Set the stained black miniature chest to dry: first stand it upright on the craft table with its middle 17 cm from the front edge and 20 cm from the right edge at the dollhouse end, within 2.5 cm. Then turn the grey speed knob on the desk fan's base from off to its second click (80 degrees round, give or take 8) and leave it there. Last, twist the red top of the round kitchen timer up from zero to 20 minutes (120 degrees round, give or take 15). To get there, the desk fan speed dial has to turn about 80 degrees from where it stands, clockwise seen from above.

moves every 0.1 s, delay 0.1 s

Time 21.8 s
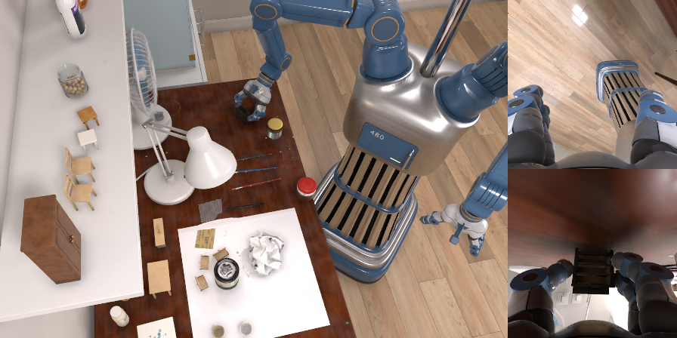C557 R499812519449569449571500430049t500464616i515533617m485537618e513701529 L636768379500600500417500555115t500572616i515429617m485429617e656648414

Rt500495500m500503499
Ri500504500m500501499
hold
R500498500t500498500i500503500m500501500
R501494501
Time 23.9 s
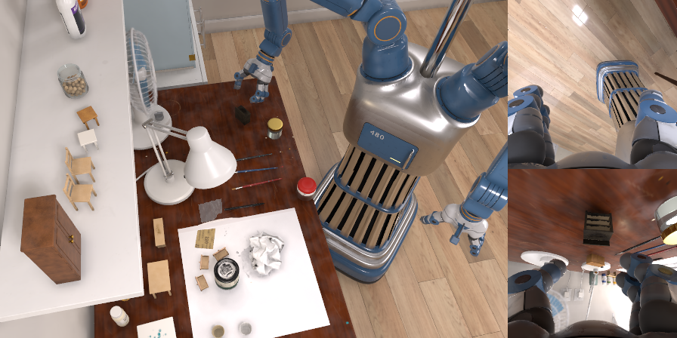C557 R496790523454576454570498428063t500456616i515542617m485542617e519675528 L636768379500600500417500555115t500572616i515429617m485429617e656648414

R447508494493505501500
R444508494492505502500t500503500i500497500m500497500
R443508494492505502500t500505500i500496500m500495500
R443508493492505501500i500495500
R443508493491505501500t500505500m500495500
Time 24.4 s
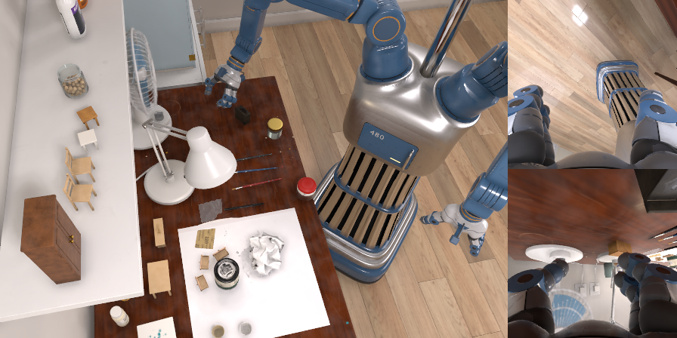C557 R466795520448567447564489424056t500460616i515539617m485539617e515689528 L636768379500600500417500555115t500572616i515429617m485429617e656648414

R443508494491505502500t500505500i500496500m500495500
R445508494492505501500t500505500i500496500
R450507495493504501500t500505500i500496500m500496500
R462505496494503501500i500496500m500496500
R475504497496503501500i500496500m500496500
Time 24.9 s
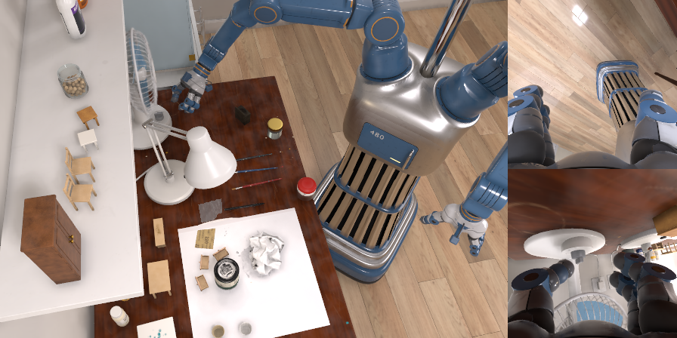C557 R437800517443558441558478422044t500467616i515534617m485533617e512710530 L636768379500600500417500555115t500572616i515429617m485429617e656648414

R488501498498502501500i500500501m500500501
R497500500t500503499i500499500m500498500
Rt500500501i500501500m499500500
Rt500502499i500498499m500497499
R499500500t500499500i500498500m500499500
R496501498t500502500m500498500
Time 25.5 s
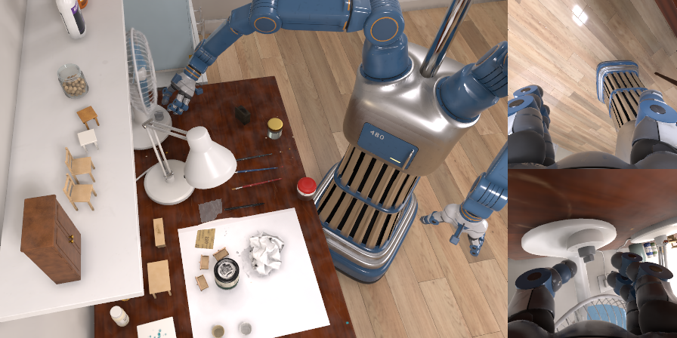C557 R432800516442556441557476421038t500470615i515531617m485530617e513713530 L636768379500600500417500555115t500572616i515429617m485429617e656648414

R493503496t500504499i500497499m500497499
R488506493t500507498i500496499m500495499
R484507490t500499500i500499500m500500501
R484507490i500500501m500501501
R486505491
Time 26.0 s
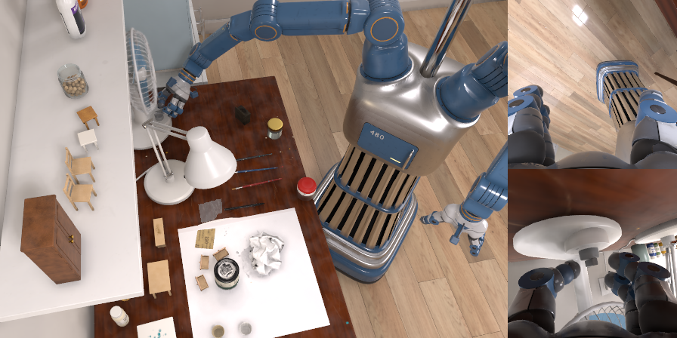C557 R426803513442556441557476421032t500473615i515528616m485528617e514723528 L636768379500600500417500555115t500572616i515429617m485429617e656648414

R491504494t500497501
R495502497
hold
R500500500
hold
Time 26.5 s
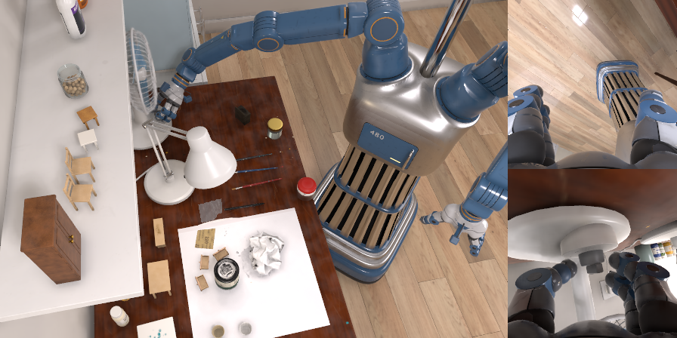C557 R422805511442556441557476421037t500469616i515529617m485529618e515729528 L636768379500600500417500555115t500572616i515429617m485429617e656648414

Rt500502500i500497500m500497500
Rt500508500i500495500m500495500
Rt500505500i500495500m500495500
Rt500505500i500495500m500494500
Rt500505500i500495500m500494500
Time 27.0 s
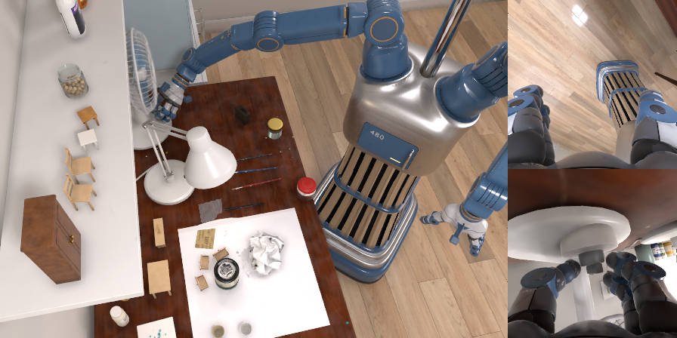C557 R422805510442556441557476421027t500475616i515525617m485524618e515729528 L636768379500600500417500555115t500572616i515429617m485429617e656648414

Rt500503500i500497500m500497500
Rt500503499i500498499m500498499
Rt500505497i500495497m500496497
Rt500508496i500493497m500495497
Rt500507496
Rt500507497m500496499
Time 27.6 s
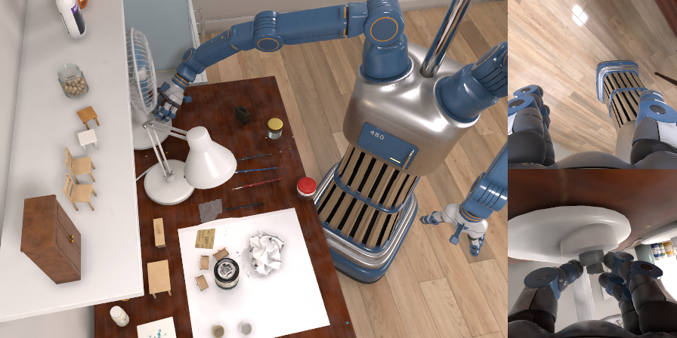C557 R422805510442556441557476421020t500478615i515523617m485518615e515729528 L636768379500600500417500555115t500572616i515429617m485429617e656648414

Ri500493497
hold
R500499500500501500500
R500499500500505500500t500507497i500492497
R500499500500510500500
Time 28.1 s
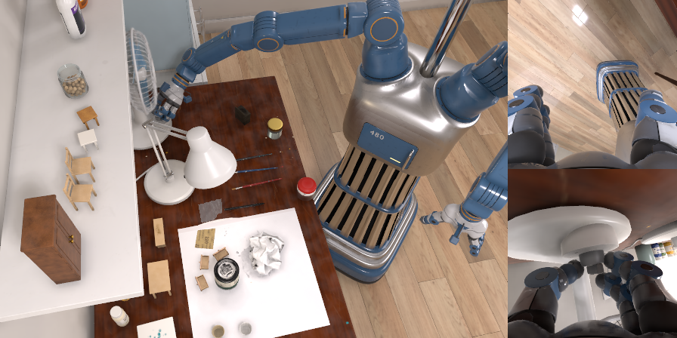C557 R422805511441556442555476420018t500478615i515523617m485515615e514727527 L636768379500600500417500555115t500572616i515429617m485429617e656648414

R500499500500517501500
R501499500500523501500
R501499499500526500500
R501500499500527499500
R501501499500527499500i497491497m500499500
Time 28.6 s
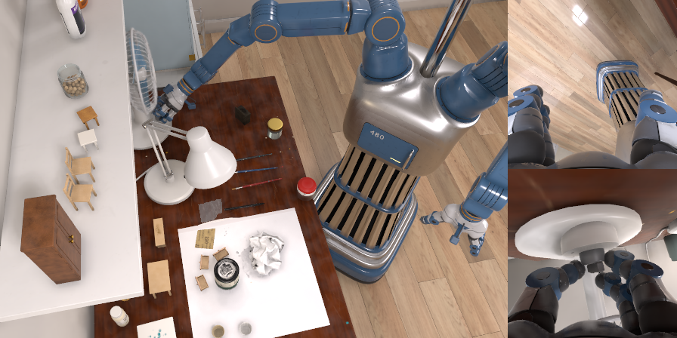C557 R422804510423555469521476405016t500479615i517523617m485515615e512713520 L636768379500600500417500555115t500572616i515429617m485429617e656648414

R501501499501527499500
R501501500501527500500e506503448
R501501500500526500500
R500501500500523500500
R500501500500516500500t500504498m500501500
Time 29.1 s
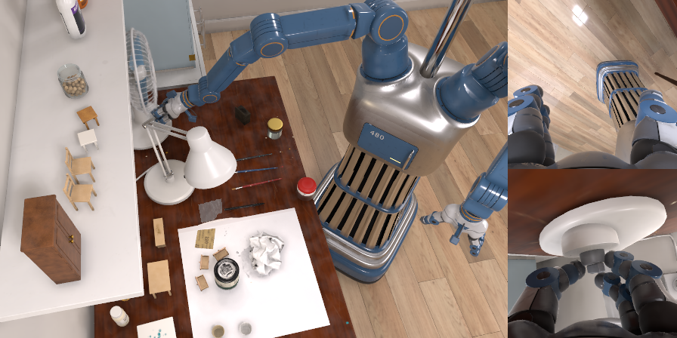C557 R423805510418556509473476407016t500480615i516523618m485514615e515714496 L636768379500600500417500555115t500572616i515429617m485429617e656648414

R500500500501512501500t500503499i498491496
R499501501501511501500
R500501503501511500500
R500501502500510500500
R498500499499509502500i498489495e510518486
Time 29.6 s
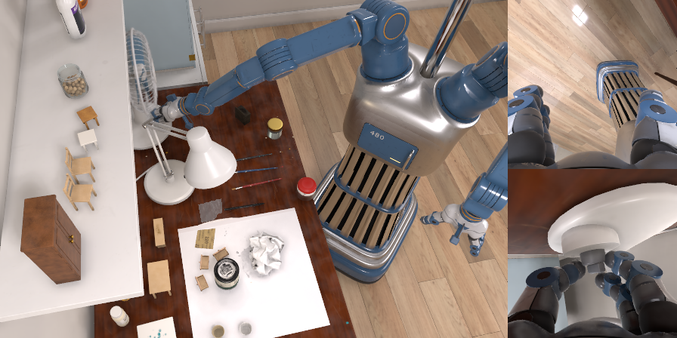C557 R423805510423556529452476416016t500480615i516524618m485515615e521722483 L636768379500600500417500555115t500572616i515429617m485429617e656648414

R498500499500509501500e500505502
R499500499501509500500
R499501500501509500500t500505498i497491496m500499500
R499501500500510500500i496491496
R499500501500510500500
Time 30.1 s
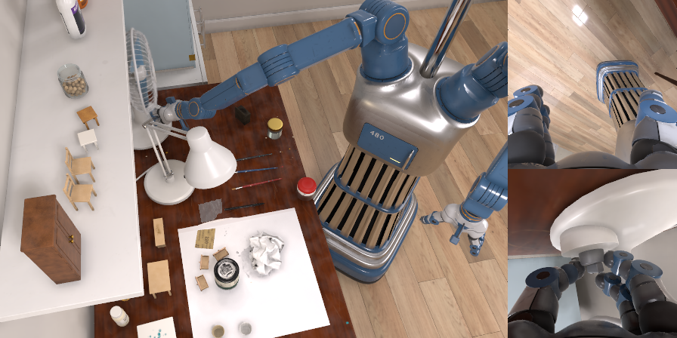C557 R423805509428556541439476424016t500479615i516522617m485514615e519722487 L636768379500600500417500555115t500572616i515429617m485429617e657648414

R499501501500510500500
R499501501500510500500
hold
hold
Rt500504498i496492496m500501500
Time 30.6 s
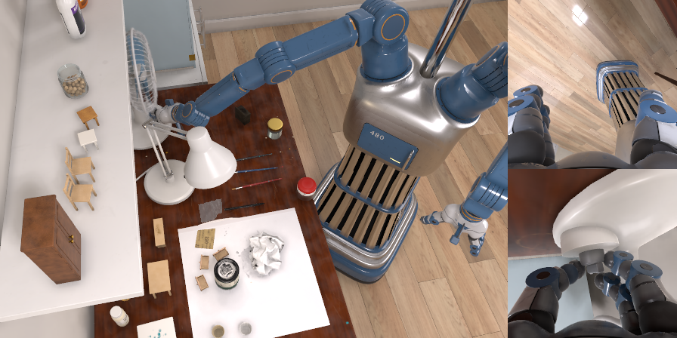C557 R423805509435556550429477434016t500479615i516522617m485514615e518726491 L636768379500600500417500555115t500572616i515429617m485429617e657648414

hold
hold
Ri497491496
Rt500505498
Ri496490496m500499500
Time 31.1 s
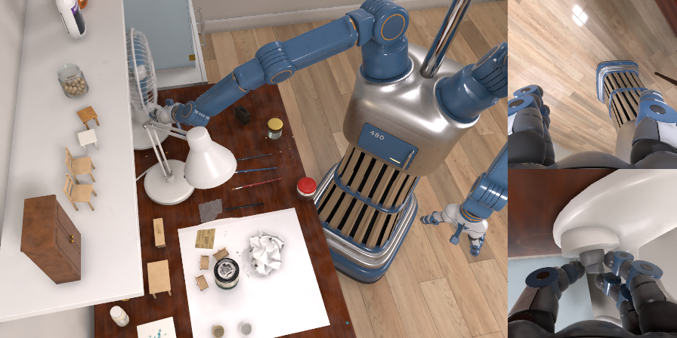C557 R423805509435556550429477434017t500479615i516523617m485515615e518726491 L636768379500600500417500555115t500572616i515429617m485429617e657648415

hold
R499500501
hold
hold
hold
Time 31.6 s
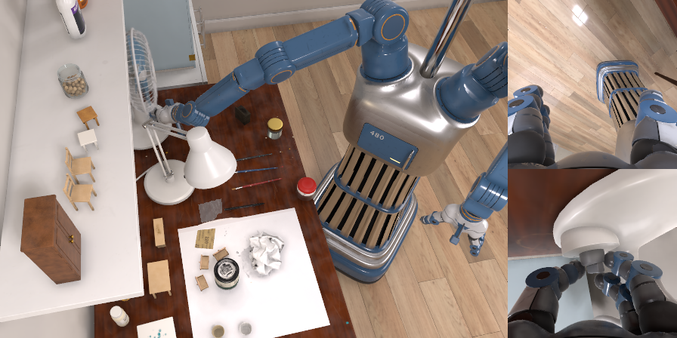C557 R423805509435556550429477434016t500479615i516523618m485514615e518726491 L636768379500600500417500555115t500572616i515429617m485429617e657648415

hold
hold
hold
hold
R500499501t500503499i498492497
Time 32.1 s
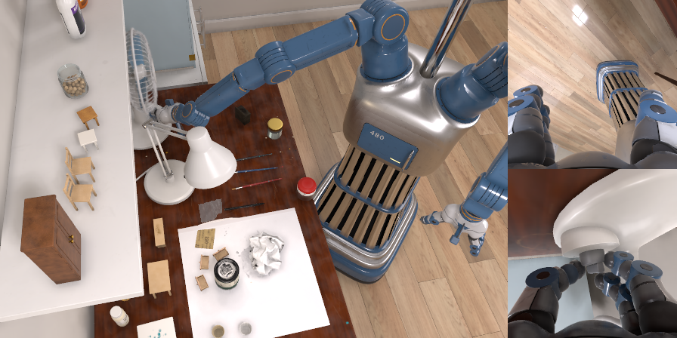C557 R423805509435556550429477434016t500479615i516523618m485514615e518726491 L636768379500600500417500555115t500572616i515429617m485429617e657648415

Rt500501500i499497499
Rt500499500i500500499m500501500
Rt500499500i500501500m500502500
Rt500498500i499502500m500503500
Rt500497500i499502500m500503500
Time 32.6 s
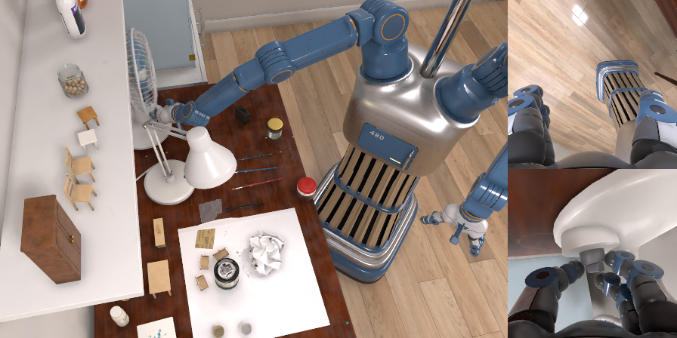C557 R423805509434556550429476434018t500478615i516524618m485515615e518726491 L636768379500600500417500555115t500572616i515429617m485429617e657648415

Rt500493500i499506499m500508501
Rt500491500i499507499m500511502
Rt500494501i500504500m500511503
Rm500509502
Rt500498500m500506501
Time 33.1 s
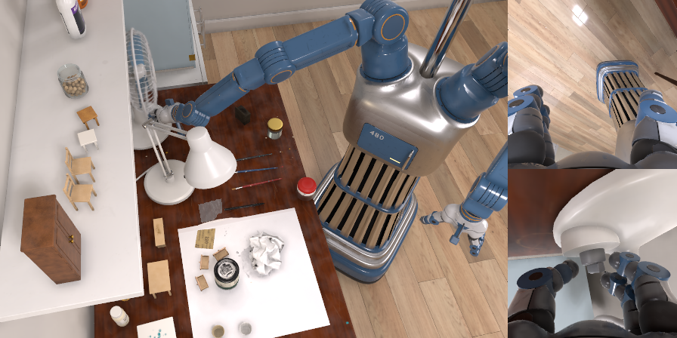C557 R423805509434556551429476434035t500470616i515530617m485525617e518726491 L636768379500600500417500555115t500572616i515429617m485429617e657648415

R502499499t500499500
R504498498t500497500i500501500m500504500
R509495496
R514493495500500499500t500497500i500502500m500503500
R519490492500498496500t500497500i500503500m500503500
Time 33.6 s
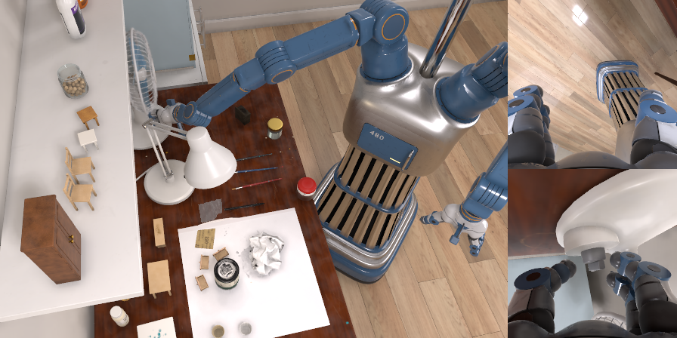C557 R426803508434556550429476434041t500467616i516531618m485531617e519720486 L636768379500600500417500555115t500572616i515429617m485429617e657648415

R524487491500496490500m500503500
R526483490500493483500t500497500i500503500m500503500
R525481490499489478500i500503500m500503500
R520484491499489480500
R513489494499492485500
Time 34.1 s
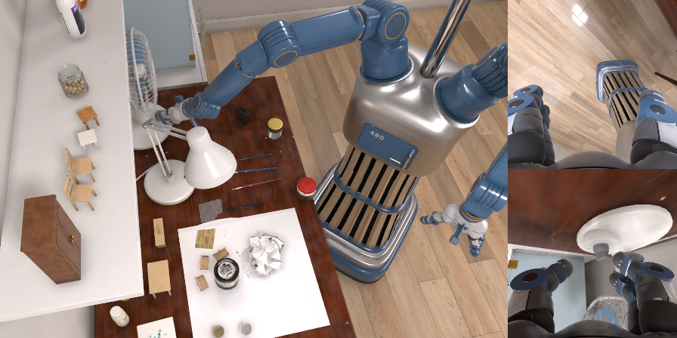C557 R438795503445573542435494425048t500464616i516535618m485535617e519696488 L636768379500600500417500555115t500572616i515429617m485429617e657648414

R507494497499495491500
hold
R500500500
hold
hold
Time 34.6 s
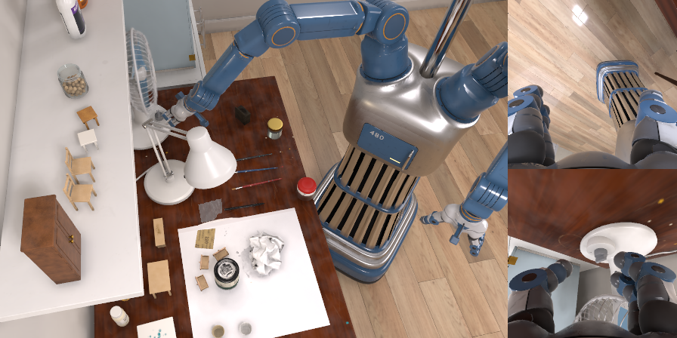C557 R441793501451579537439500421049t500463616i516536618m485536617e518692492 L636768379500600500417500555115t500572616i515429617m485429617e657648414

hold
hold
hold
hold
hold
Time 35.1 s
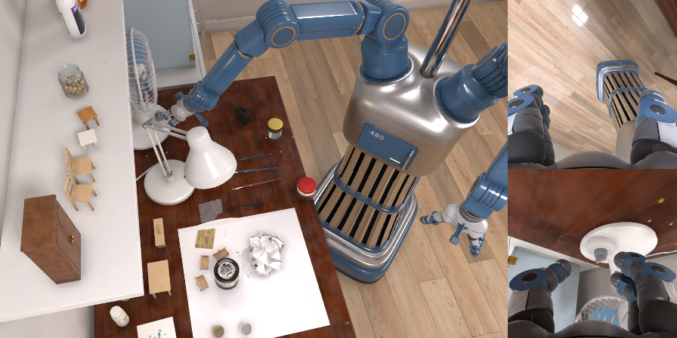C557 R441793501451579537439500421049t500463616i516536618m485536617e518693492 L636768379500600500417500555115t500572616i515429617m485429617e657648415

hold
hold
hold
hold
hold
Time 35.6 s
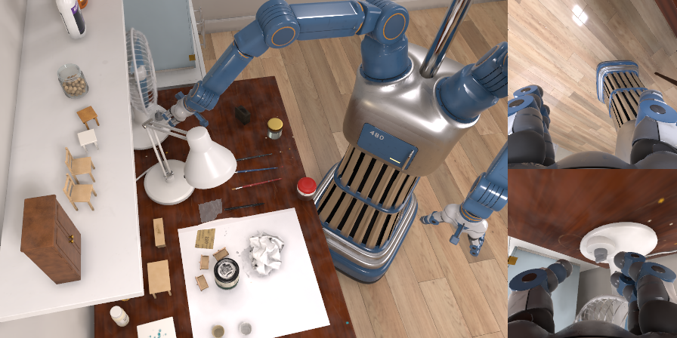C557 R441793501451579537439500421049t500463616i516536618m485536617e518693492 L636768379500600500417500555115t500572616i515429617m485429617e657648415

hold
hold
hold
R509499496500493499500t500499500e505491492
R517499491499487498500t500498500i500501500m500501500e509484486
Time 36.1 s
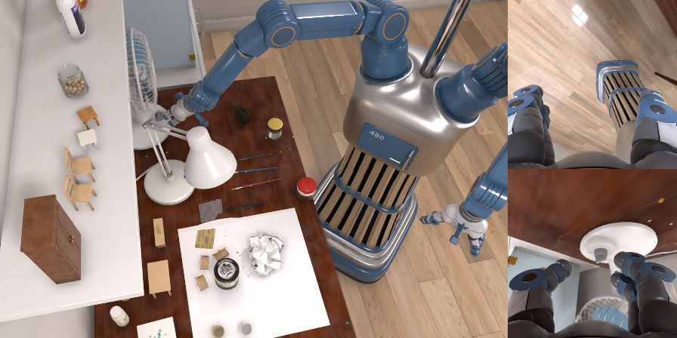C557 R441793501451579537440500420049t500463616i516536618m485536617e519691491 L636768379500600500417500555115t500572616i515429617m485429617e657648414

R518499490498486498500e510484487
R516500492499487497500e509489487
R514500493499488497500m500501500e511493482
R515501494499489497500e510495483
R517502495500490497500e498488512
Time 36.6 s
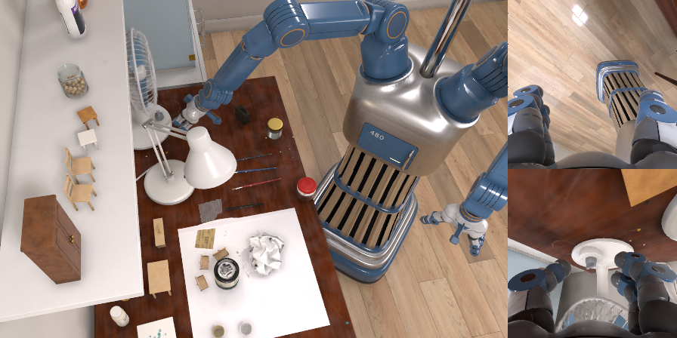C557 R450793496447582522462500407052t500462616i516536618m485537617e524685482 L636768379500600500417500555115t500572616i515429617m485429617e657648415

R515500493499489498500e489483535
R518498490498483497500t500499500i500502500m500501500e490481541
R531499483499473494500e493480543
R541498476500465493500t500498500i500503500m500502500e496482541
R547498473501460492500m500502500e499485533
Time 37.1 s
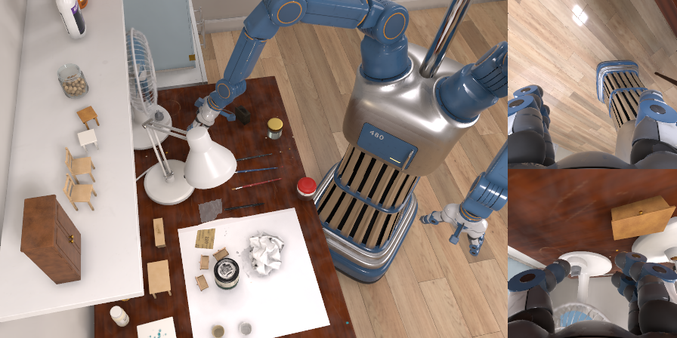C557 R463793489450587502497501400054t500461616i516538618m485537617e521675503 L636768379500600500417500555115t500572616i515429617m485429617e657648414

R550500472502458491500t500497500i500503500m500503500
R550500472503457491500t500498500
R551500472505457492500t500497500i500502500m500503500
R552500472506457493500t500498500
R552500471507458494500t500497500i500502500m500503500
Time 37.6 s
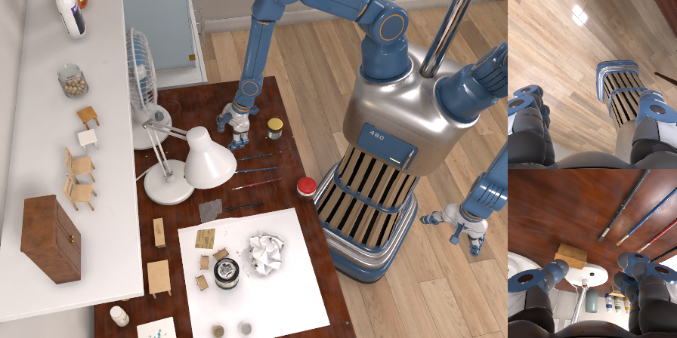C557 R490793473474594476570501428060t500458616i516540618m485540617e523669506 L636768379500600500417500555115t500572616i515429617m485429617e657648415

R551501472508458495500t500498500
R551501472509458496500t500498500i500503500m500503500
R551500472509458498500m500502500
R551499471509458500500t500498500i500503500m500502500
R551500472509458501500t500498500m500502500
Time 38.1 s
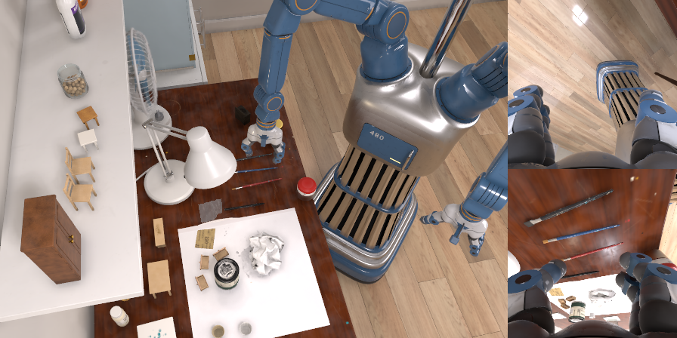C557 R518793456500598481600500502065t500455616i516543618m485543617e532666485 L636768379500600500417500555115t500572616i515429617m485429617e657648415

R551500472509459503500t500497500i500503500m500503500
R549500473508460504500m500502500
R544499475507464504500m500502500e539499463
R533499481505473504500
R522500488502482503500
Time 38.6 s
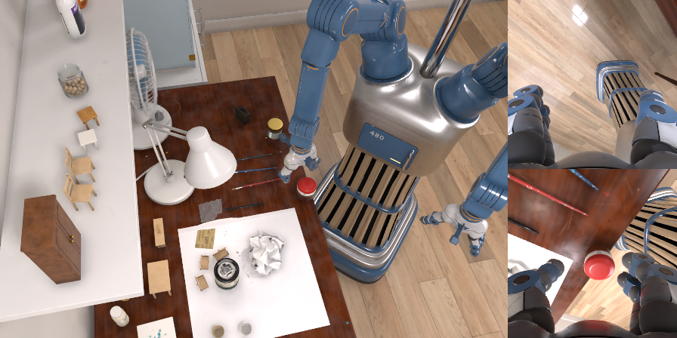C557 R544793441502600498572500569070t500453616i516546618m485546617e552665462 L636768379500600500417500555115t500572616i515429617m485429617e657648414

R511500495501491501500
hold
hold
R500500500
hold
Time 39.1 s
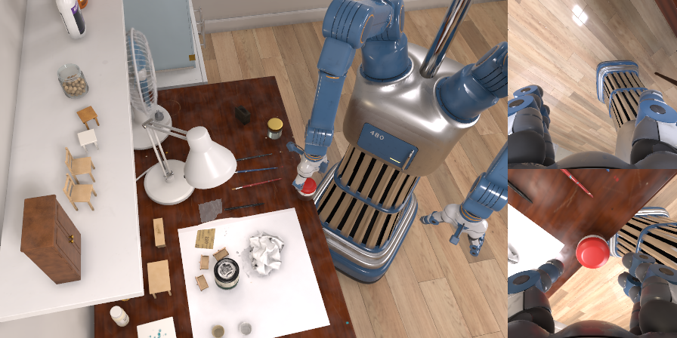C557 R548793438500600500564500577071t500453616i516546618m485546617e555665460 L636768379500600500417500555115t500572616i515429617m485429617e657648414

hold
hold
hold
hold
hold
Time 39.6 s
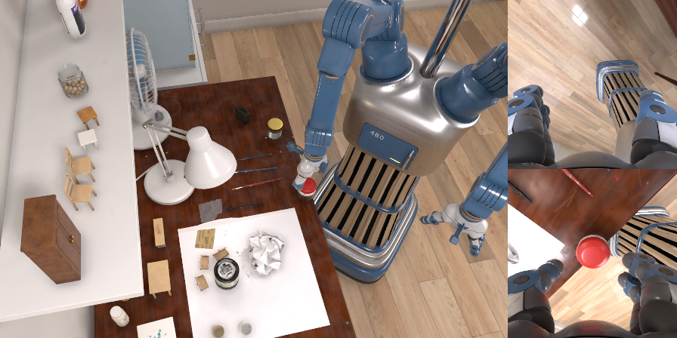C557 R548793438500600500564500577071t500453616i516546618m485546617e555665460 L636768379500600500417500555115t500572616i515429617m485429617e657648414

hold
hold
hold
hold
hold
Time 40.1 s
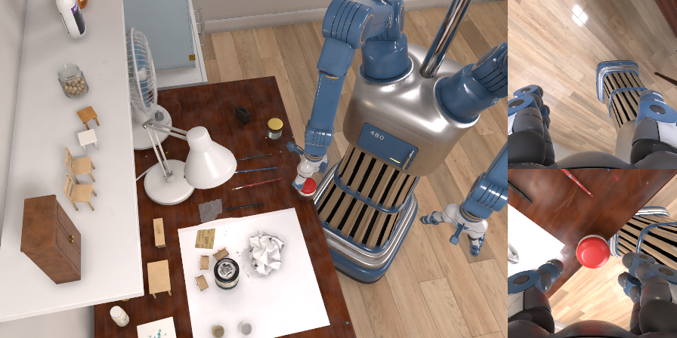C557 R548793438500600500564500577071t500453616i516546618m485546617e555665460 L636768379500600500417500555115t500572616i515429617m485429617e657648414

hold
hold
R501504500
R501509500t500501500m500499500
R501515501i500499500
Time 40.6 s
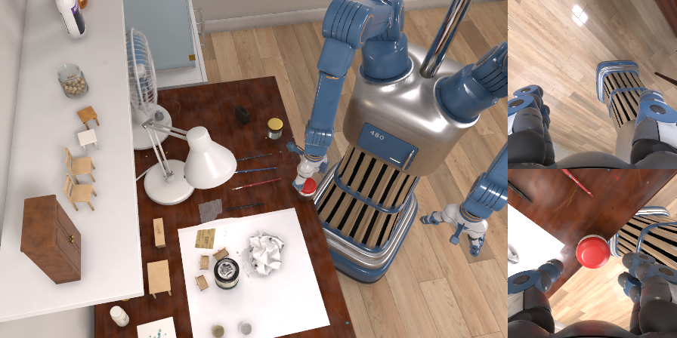C557 R548794438500600500564500577071t500453616i516546618m485546617e555666459 L636768379500600500417500555115t500572616i515429617m485429617e657648414

R501520501
R501520501
R501517501
R501512500
R501507500
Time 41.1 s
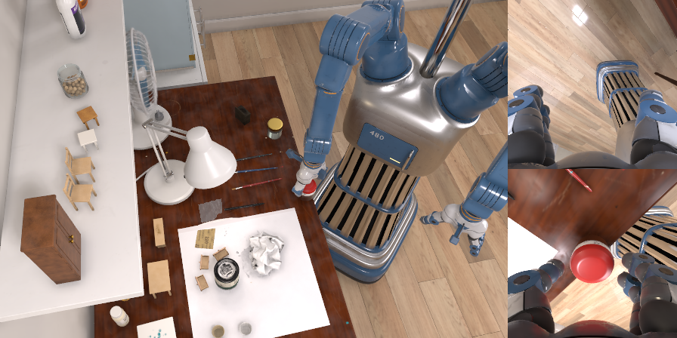C557 R548804439500600500564500577069t500453616i516545618m485546617e554675455 L636768379500600500417500555115t500572616i515429617m485429617e657648414

R500503500
hold
hold
Rt500503500i500497500m500497500
Rt500505500i500495500m500495500
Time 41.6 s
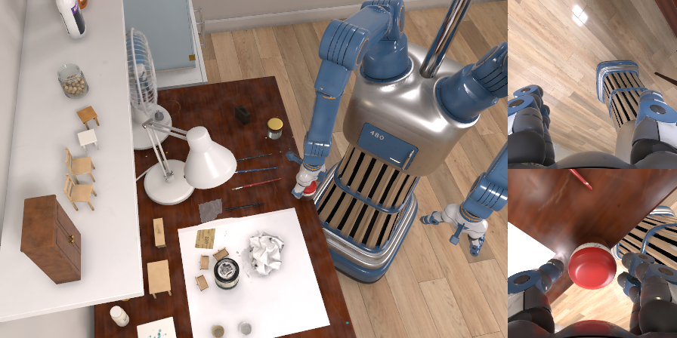C557 R548806438500600500564500577069t500453616i516545618m485546617e554676454 L636768379500600500417500555115t500572616i515429617m485429617e657648414

Rt500505500m500495500
Rt500505500i500495500m500495500
Rt500505500i500495500m500495500
Rt500501500i500495500m500495500
Rt500499500i500495500m500495500
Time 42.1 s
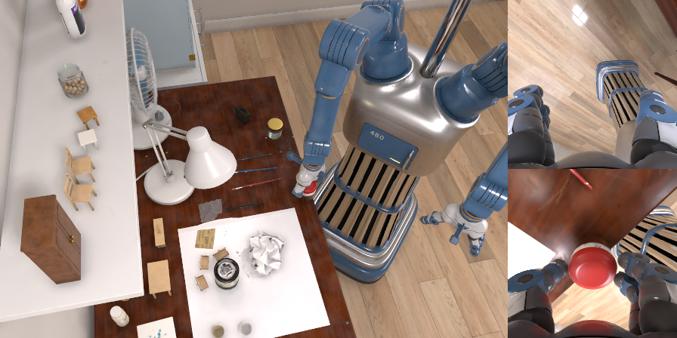C557 R548805438500600500564500577057t500459616i516539618m485539617e554676454 L636768379500600500417500555115t500572616i515429617m485429617e657648414

Rt500501500i500499500m501500500
Rt500506499i500497499m500497499
Rt500511498i500494498m500494499
Rt500514497i500491498m500491498
Rt500512497
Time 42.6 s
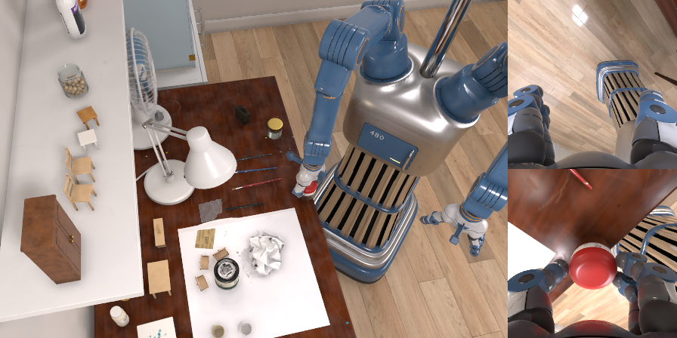C557 R548806438500600500564500577054t500461616i516537617m485538617e554676454 L636768379500600500417500555115t500572616i515429617m485429617e657648414

Rt500512497i499490498m500490498
hold
hold
hold
hold
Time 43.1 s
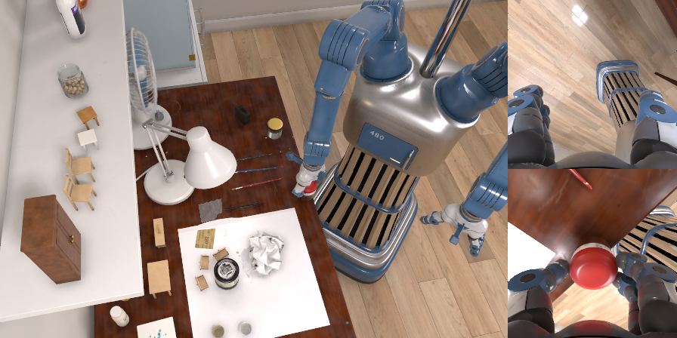C557 R548806438500600500564500577053t500462616i515537617m484537617e554676454 L636768379500600500417500555115t500572616i515429617m485429617e657648414

hold
hold
hold
hold
hold
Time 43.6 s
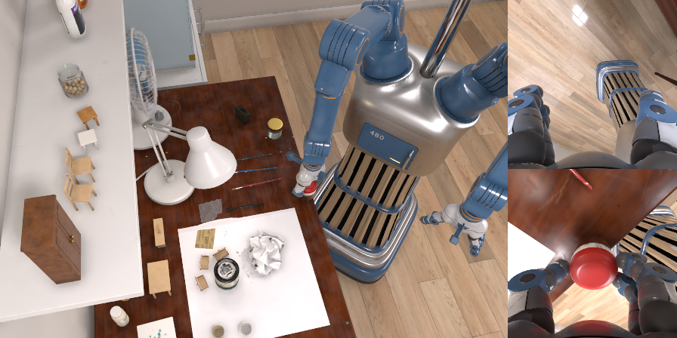C557 R548806438500600500564500577053t500462616i515537617m484537617e554676454 L636768379500600500417500555115t500572616i515429617m485429617e657648414

R501500501
R500501501
R500502501500501500500
R500503500500504500500
R500503500500513500500
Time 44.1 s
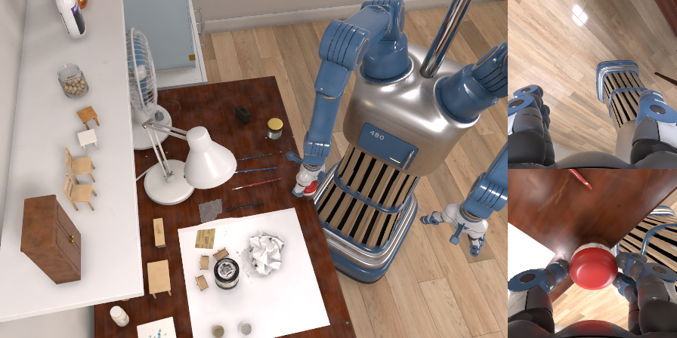C557 R548806438500600500565500576053t500462616i515537617m484537617e554676454 L636768379500600500417500555115t500572616i515429617m485429617e657648414

R501504501500522500500
R501504501500531500500
R501504501500537500500
R501504500500539500500
R501504500500540500500
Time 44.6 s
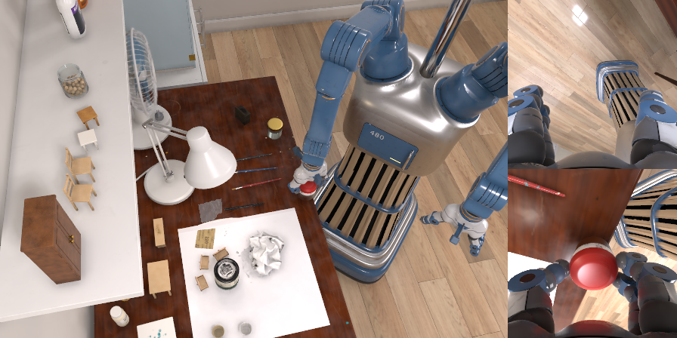C557 R548806439500600500594500533053t500462616i516537617m484537617e556676453 L636768379500600500417500555115t500572616i515429617m485429617e656648414

R501504500500541500500
R501504500500541500500
R501504500500540500500
R501504500500540500500
R501504499500540500500i498490498m501490498
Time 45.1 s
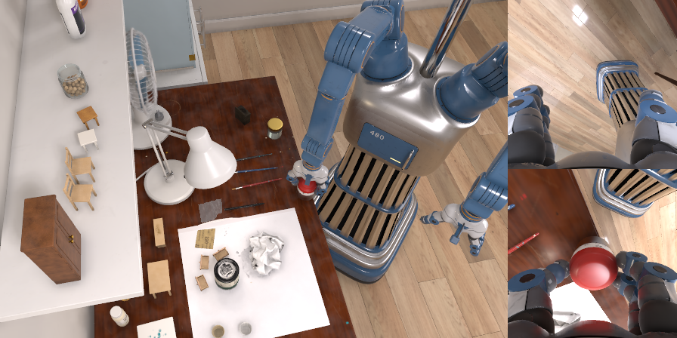C557 R548806439500600500591500459052t500462615i516537617m485537617e558676452 L636768379500600500417500555115t500572616i515429617m485429617e657648414

R501504499500540500500
R501504499500539500500
R501504499500536500500
R500505499500528500500
R500505499500519500500
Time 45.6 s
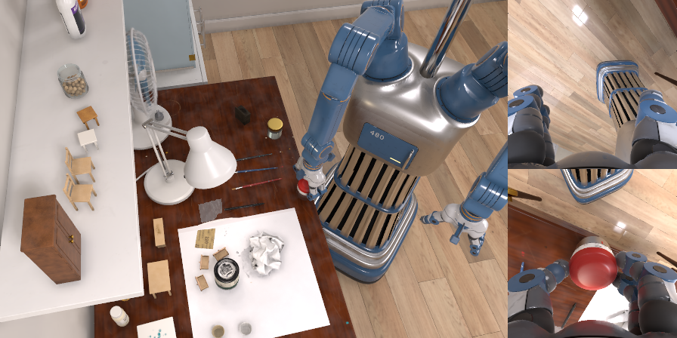C557 R548806439500600500542500409052t500461615i516536617m485537617e560676451 L636768379500600500417500555115t500572616i515429617m485429617e657648414

R500504499500510500500
R500504499500504500500
hold
hold
hold
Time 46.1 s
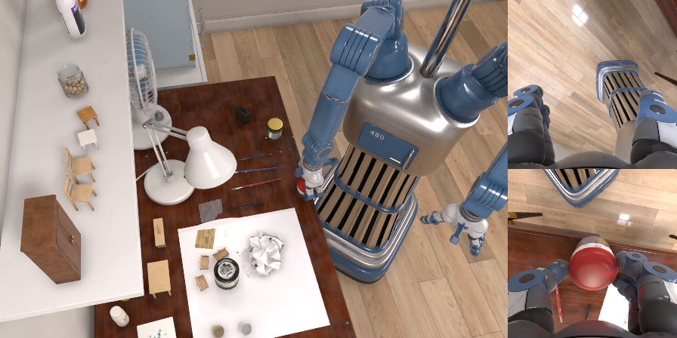C557 R548806439500600500529500404052t500461615i516536617m485537617e560676451 L636768379500600500417500555115t500572616i515429617m485429617e657648414

hold
hold
hold
Ri497491498
hold
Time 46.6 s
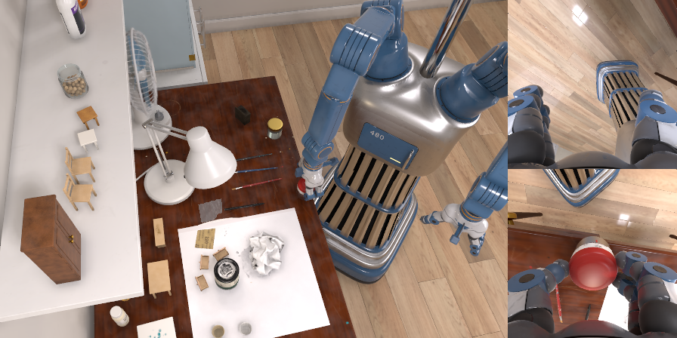C557 R548806439500600500529500404052t500461615i516536617m485537617e560676451 L636768379500600500417500555115t500572616i515429617m485429617e657648414

hold
hold
hold
hold
hold
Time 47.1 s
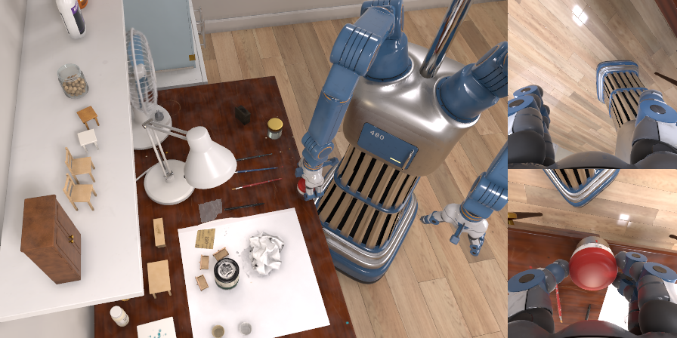C557 R549806439500600500529500404052t500461615i516536617m485537617e560676451 L636768379500600500417500555115t500572616i515429617m485429617e657648414

hold
hold
hold
R500502499
R500500499t500509498i498493499m502493499e502500499
